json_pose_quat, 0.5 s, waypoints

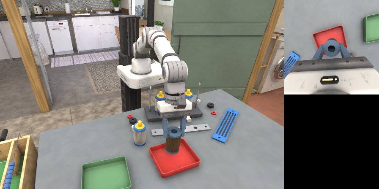R 811 -252 133, 24 -8 -97, -31 -95 0, 52. Camera 1187 -577 583, -76 40 -51, 46 89 0
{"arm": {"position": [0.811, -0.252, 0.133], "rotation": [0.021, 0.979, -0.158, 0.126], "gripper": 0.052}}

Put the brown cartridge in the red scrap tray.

{"arm": {"position": [0.813, -0.252, 0.125], "rotation": [0.021, 0.979, -0.157, 0.128], "gripper": 0.042}}
